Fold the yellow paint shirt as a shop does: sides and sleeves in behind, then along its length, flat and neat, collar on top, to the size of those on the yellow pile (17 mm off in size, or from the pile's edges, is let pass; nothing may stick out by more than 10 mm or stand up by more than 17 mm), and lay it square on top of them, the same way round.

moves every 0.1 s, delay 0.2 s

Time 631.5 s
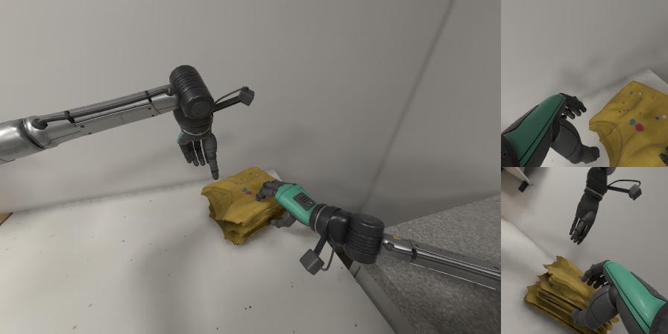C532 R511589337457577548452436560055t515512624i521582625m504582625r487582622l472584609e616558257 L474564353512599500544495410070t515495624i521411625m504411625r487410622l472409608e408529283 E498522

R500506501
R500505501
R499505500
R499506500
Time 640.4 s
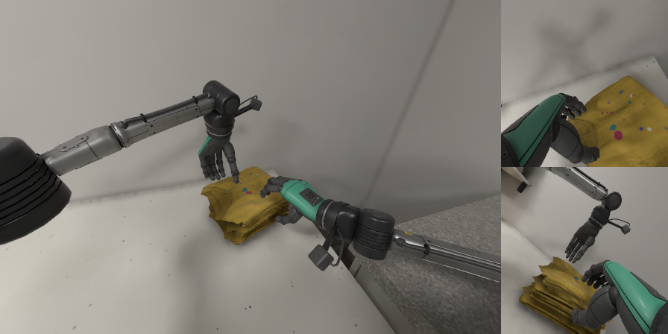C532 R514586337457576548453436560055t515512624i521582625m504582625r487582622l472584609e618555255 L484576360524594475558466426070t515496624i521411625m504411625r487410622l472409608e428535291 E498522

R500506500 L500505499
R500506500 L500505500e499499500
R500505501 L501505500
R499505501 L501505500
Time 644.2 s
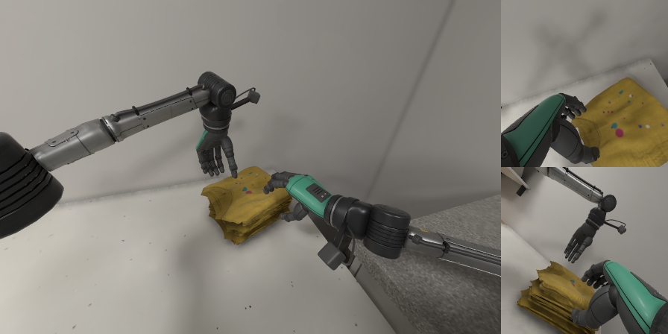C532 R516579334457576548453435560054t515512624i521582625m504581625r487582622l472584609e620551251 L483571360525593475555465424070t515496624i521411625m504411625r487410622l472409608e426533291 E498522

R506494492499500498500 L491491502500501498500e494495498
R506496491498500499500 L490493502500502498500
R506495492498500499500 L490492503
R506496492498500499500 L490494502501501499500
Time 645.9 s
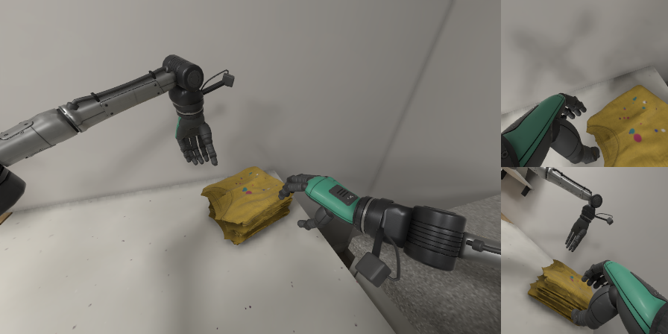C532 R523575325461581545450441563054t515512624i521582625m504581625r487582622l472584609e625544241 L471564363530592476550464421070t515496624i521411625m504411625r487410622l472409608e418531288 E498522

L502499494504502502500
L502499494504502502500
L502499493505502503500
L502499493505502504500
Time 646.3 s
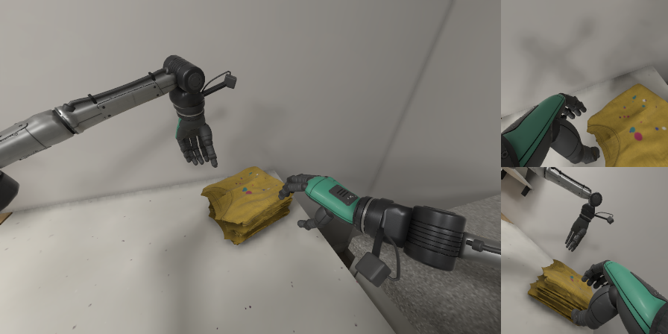C532 R523575325461581545450441563054t515512624i521582625m504581625r487582622l472584609e625544241 L472564361527594479549468418070t515496624i521411625m504411625r487410622l472409608e416531287 E498522

L503499492506502503500
L503499492506502503500
L502500491506502504500
L503499491505503504500
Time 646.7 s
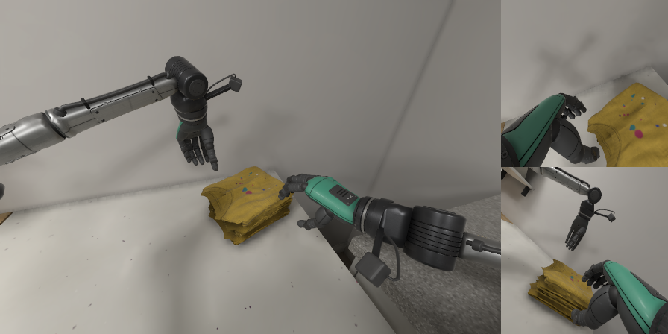C532 R523575325461581545450441563054t515512624i521582625m504581625r487582622l472584609e625544241 L473564358522597487548478415070t515496624i521411625m504411625r487410622l472409608e412531286 E498522

L502500492505503504500
L502499493505502503500
L502499493505502503500
L502499493504502503500e496495497
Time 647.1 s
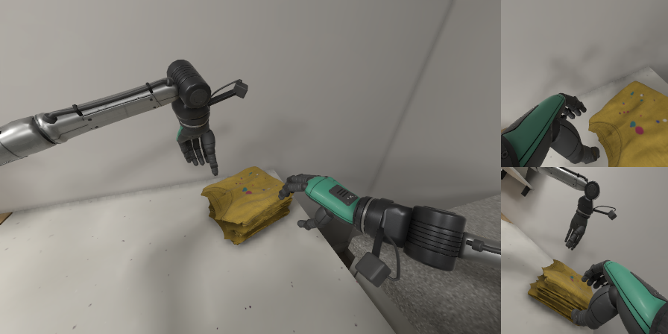C532 R523575325461581545450441563054t515512624i521582625m504581625r487582622l472584609e625544241 L473564355516599494546487412070t515496624i521411625m504411625r487410622l472409608e410531284 E498522

L502500494504502503500
L502499496503501502500
L501500498502501501500
hold
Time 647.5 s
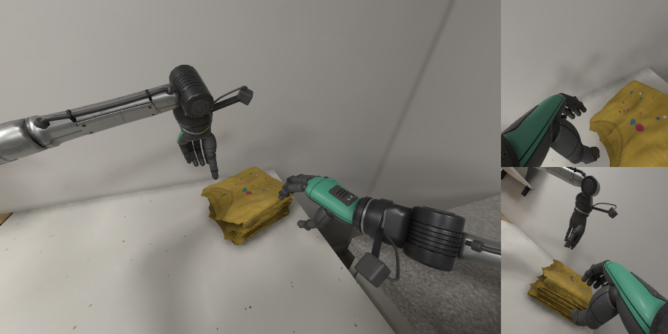C532 R523576325461581545450441563054t515512624i521582625m504581625r487582622l472584609e625544241 L474564353512599499544494410070t515496624i521411625m504411625r487410622l472409608e409530284 E498522

hold
hold
L502501503500499500500t500498500i500502500m500502500r500502500l500502501
L503502507499498500500t500495500i500503500m500501500r500505500l500504501
L504504510499498500500t500498500i500502500m500502500r500502500l500502500
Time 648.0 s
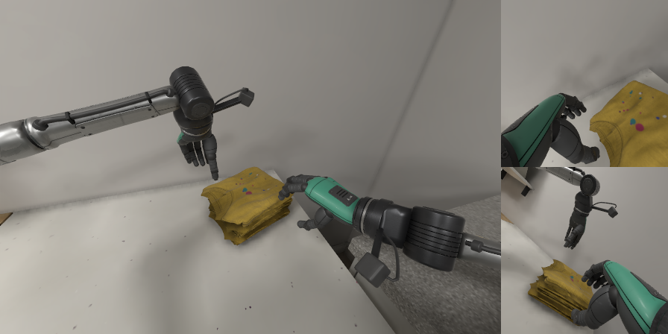C532 R523576325461581545450441563054t515512624i521582625m504581625r487582622l472584609e625544241 L474564353512599500543495410070t515496624i521411625m504411625r487410622l472409608e409530284 E498522

L504505511499498500500t500498500i500501500r500504500l500504500
L505506513499497500500t500494500i500504500m500503500r500503500
L506506514499497499500t500495500i500505500m500505500r500505500l500504500
L507508515499497499500t500496500i500505500m500505500
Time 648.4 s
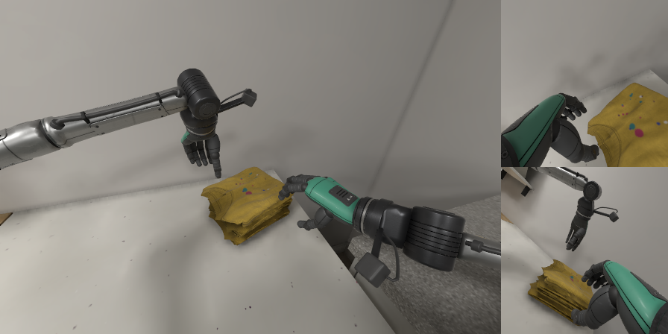C532 R523576325461581545450441563054t515512624i521582625m504581625r487582622l472584609e625544241 L476566358512599498547493412062t515491624i521414625m504413625r487416622l472414609e413530286 E498522

L507508515499497500500t500496500i500505500m500505500r500504500l500504500
L506509516499496500500t500501500i500501500m500501500
L507509516499496500500t500496500i500502500m500501500r500504500l500504500
L507509516499496500500t500499500i500502500m500502500r500502500l500502500
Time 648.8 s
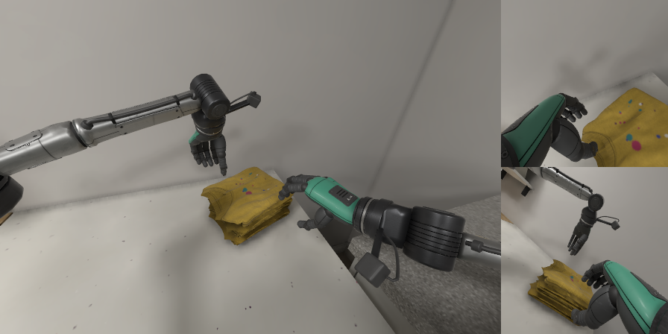C532 R523576325461581545450441563054t515512624i521582625m504581625r487582622l472584609e625544241 L478569364512599497550491414052t515486624i521420625m504419625r487420622l472418609e420532289 E498522

L508509516499496500500t500496500i500505500m500505500r500504500l500504500
L507509516499496499500t500496500i500505500m500505500
L507510515499496499500t500496500m500505500
L506509513499496500500t500496500m500501500
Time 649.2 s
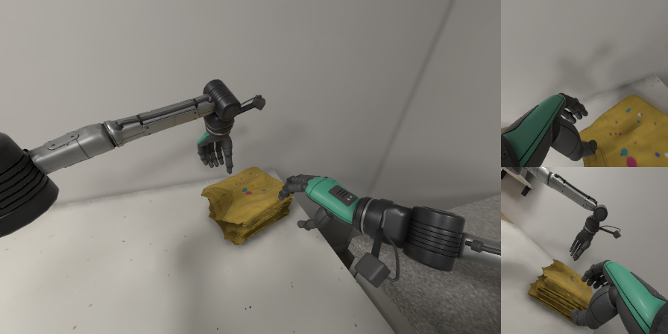C532 R523576325461581545450441563054t515512624i521582625m504581625r487582622l472584609e625544241 L481573370513599495555489417046t515484624i521424625m504422625r487424622l472423609e429533291 E498522

L506509512499497500500t500499500m500502500
L506508511499497500500t500497500i500502500
L506508510499497500500t500501500i500501500
L505507508499498500500t500501500
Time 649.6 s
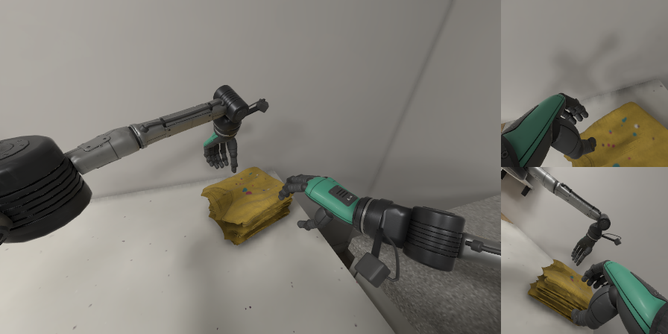C532 R523576325461581545450441563054t515512624i521582625m504581625r487582622l472584609e625544241 L484577376514599494559487420039t515480624i521426625m504426625r487425622l472424609e438535293 E498522

L503506507500498500500t500501500i500499500
L502503504
hold
L500499500500500500500
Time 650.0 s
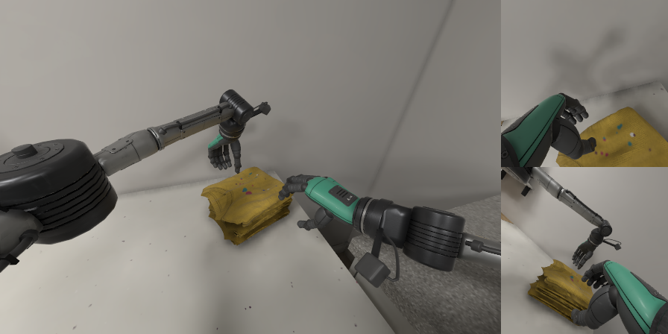C532 R523576325461581545450441563054t515512624i521582625m504581625r487582622l472584609e625544241 L486580379514599493562486422039t515480624i521427625m504426625r487425622l472424609e444536293 E498522

hold
hold
hold
L500502500500500499500
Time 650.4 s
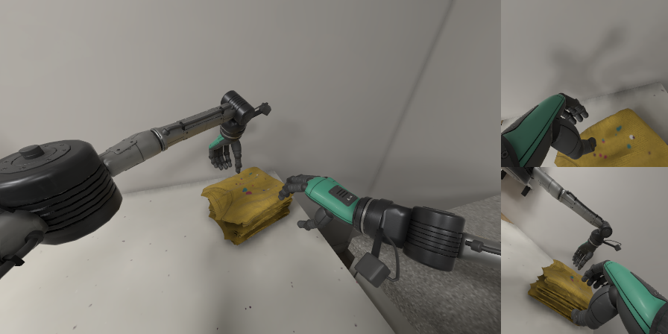C532 R523576325461581545450441563054t515512624i521582625m504581625r487582622l472584609e625544241 L486580379514599493562486422039t515480624i521426625m504426625r487425622l472424609e444536293 E498522

L500504500
L500506500499500499500
L500506500
L501506500499501499500
L501506499
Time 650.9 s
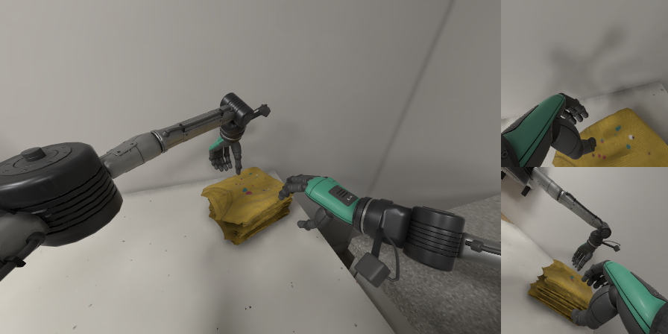C532 R523576325461581545450441563054t515512624i521582625m504581625r487582622l472584609e625544241 L486582379515599492561485423039t515480624i521426625m504426625r487425622l472424609e444537293 E498522

L500506499499500499500
L500506499
L501505500499500499500
L501505499
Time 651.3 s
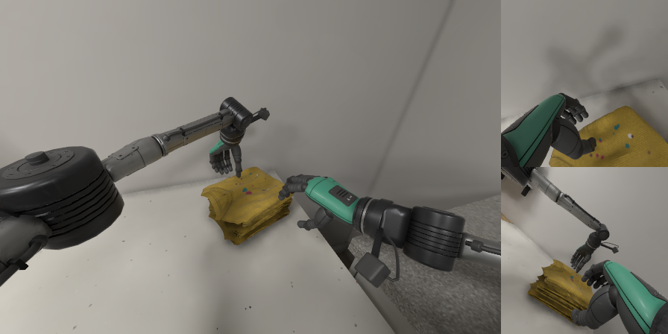C532 R523576325461581545450441563054t515512624i521582625m504581625r487582622l472584609e625544241 L486585379516598491561483423039t515480624i521426625m504426625r487425622l472424609e444538293 E498522

L501505499
L500505498
L501505498
L502505497e497499500
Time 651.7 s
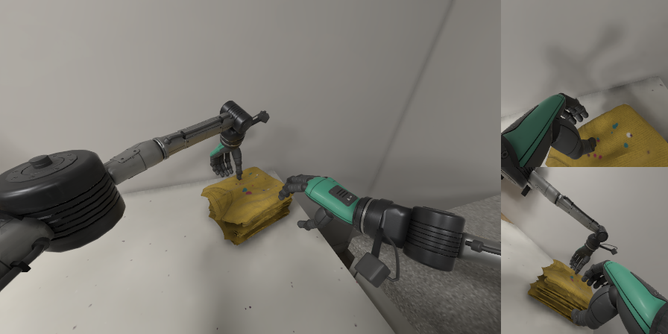C532 R523576325461581545450441563054t515512624i521582625m504581625r487582622l472584609e625544241 L486587379517598491561482422039t515480624i521426625m504426625r487425622l472424609e444539293 E498522

L503504496502500501500
L503502495503500503500
L503501495504500503500
L504500495503500503500
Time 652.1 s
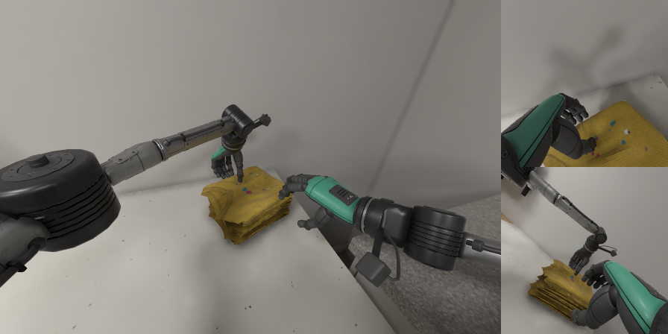C532 R523575325461581545450441563054t515512624i521582625m504581625r487582622l472584609e625544241 L487588377515599493561485422039t515480624i521426625m504426625r487425622l472424609e442539293 E498522

L504500495503500502500
L504500495502500502500
L503500495502500502500
L503499496
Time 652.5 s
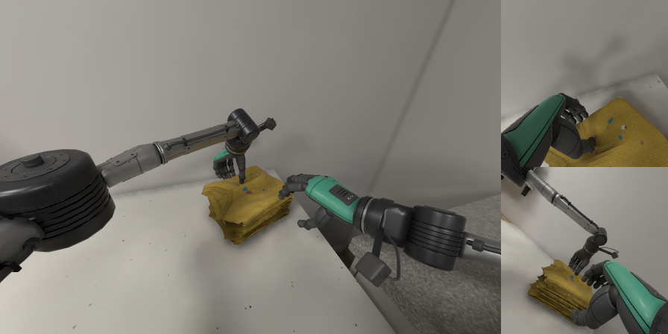C532 R523575325461581545450441563054t515512624i521582625m504581625r487582622l472584609e625544241 L489589375511599497562491422038t515479624i521426625m504426625r487425622l472424609e441539293 E498522

L503499496501500501500
L502500497501500501500t500502500
L502500497
hold
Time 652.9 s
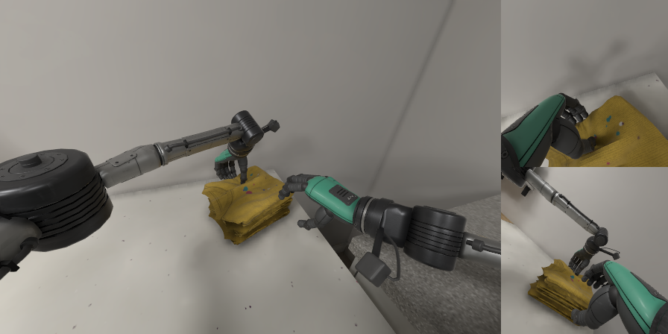C532 R523575325461581545450441563054t515512624i521582625m504581625r487582622l472584609e625544241 L490588374510600499562493421038t515479624i521426625m504426625r487425622l472424609e440539293 E498522

hold
Lt500502500
Lt499503500
hold
hold
Lt500502501
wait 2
Lt500501500
hold
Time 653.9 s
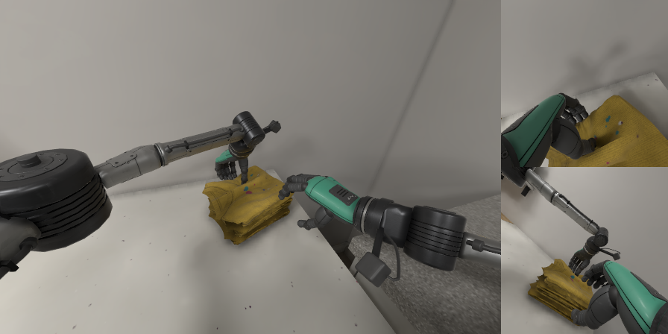C532 R523575325461581545450441563054t515512624i521582625m504581625r487582622l472584609e625544241 L490588374510600499561493421040t515481625i521426625m504426625r487425622l472424609e440539293 E498522

Lt500501500
hold
L499498500497500498500
L498496501495499495500
L497493503494499494500
L497490504494500495500t501500500
L497487504t500499500
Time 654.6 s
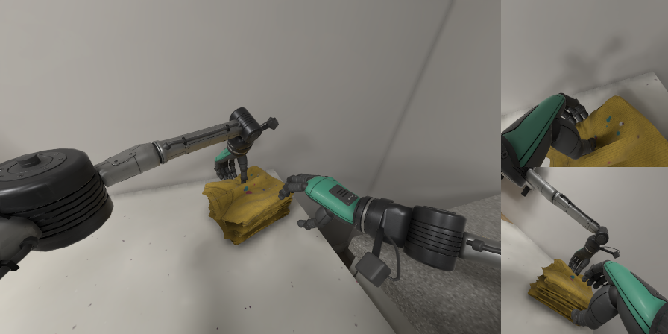C532 R523575325461581545450441563054t515512624i521582625m504581625r487582622l472584609e625544241 L490587374515599493561485423040t515481625i521426625m504426625r487425622l472424609e441539293 E498522

L497486504
L496486506
L494485506501500501500t500501500i500499500m500498500r500499500l500498500
L491487502
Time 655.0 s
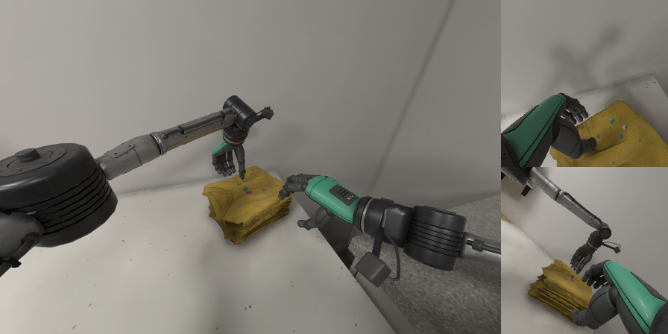C532 R523575325461581545450441563054t515512624i521582625m504581625r487582622l472584609e625544241 L488581376517598490561482423039t515480625i521426625m504426625r487425622l472424609e443536293 E498522

L489490497l500499500
L486492493
L484492491499500499500
L481494490498500498500e475496497
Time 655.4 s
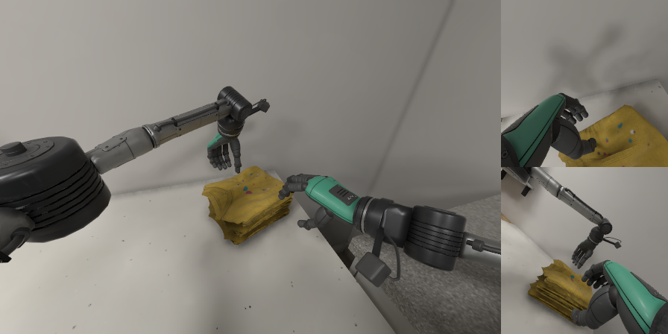C532 R523575325461581545450441563054t515512624i521582625m504581625r487582622l472584609e625544241 L484577375516598491561483423042t515481625i521425625m504424625r487424622l472422609e438535293 E498522

L480497489497500498500e475497496
L480499489496500498500e477499495
L481501490496500497500
L483502491496500497500
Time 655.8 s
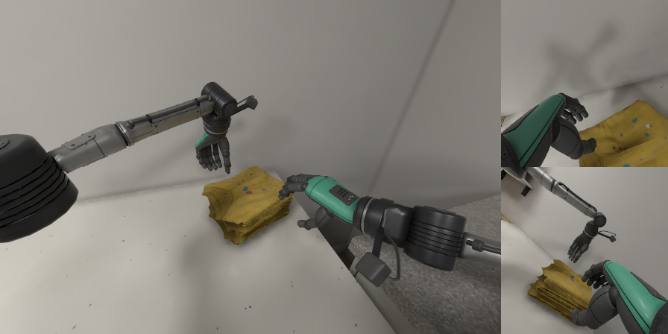C532 R523576325461580545450441563054t515512624i521582625m504581625r487582622l472584609e625544241 L476576371519597487560478424042t515481625i521425625m504424625r487424622l472422609e428534291 E498522

L486503493497500497500
L492501496
L498500498
L500499499499500500500
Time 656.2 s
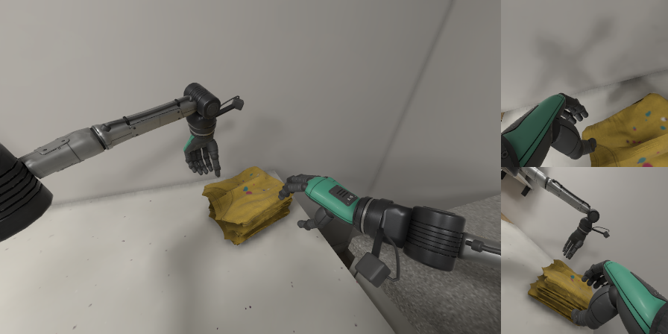C532 R523576325461581545450441563054t515512624i521582625m504581625r487582622l472584609e625544241 L471577368523596484559473424042t515481625i521425625m504424625r487424622l472422609e422535290 E498522

hold
L500500500
hold
L500500500
